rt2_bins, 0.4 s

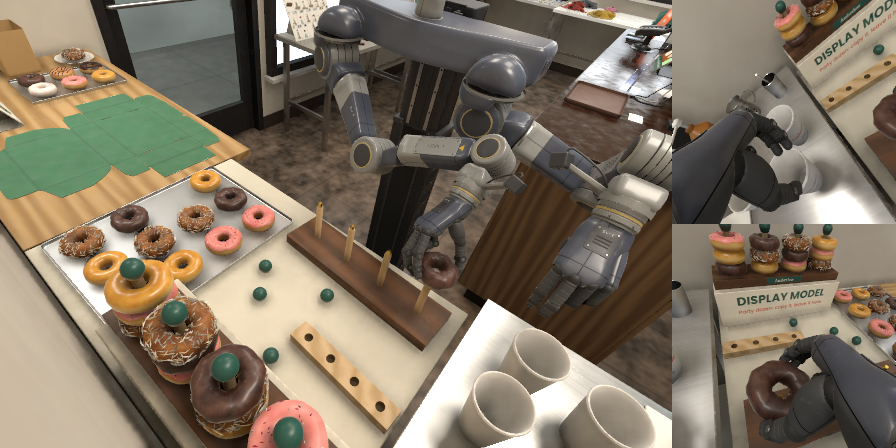R 376 318 178, 31 39 -87, 79 -62 0, 73, tips 16 3 124, 24 90 125, 6 91 125, -10 42 58, -22 42 52. L 375 485 258, 0 0 -100, -100 1 0, 39, tips 15 -20 125, 24 -74 125, 6 -74 125, -10 -40 66, -21 -39 59. Base. Camera 868 415 689, -60 -42 -68, -64 76 9

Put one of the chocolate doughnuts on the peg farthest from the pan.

0 128 127 82 128 128 128 101 128 128 128 128 128 128 128 128 128 128 128 128 128 128 128 128 128 128 128 128 128 150 128 128 128 128 128 128 128 128 128 128 128 128 128 128 128 128 128 128
